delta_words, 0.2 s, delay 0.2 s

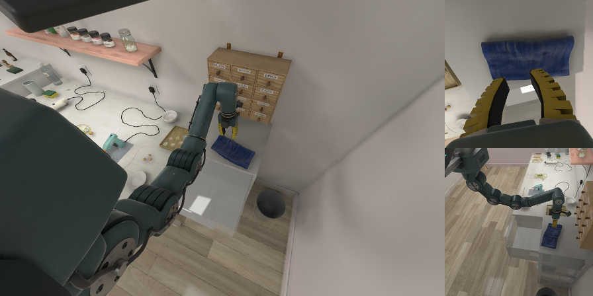R 30 565 484, 4 100 0, 92 -4 -40, 39. Base. Head 113 54. Camera 1568, 0 81 58, 100 0 0

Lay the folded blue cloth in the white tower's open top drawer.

R right 7 up 6 near 6 ccw 1 tipleft 2 close 1 B500500500 E500500
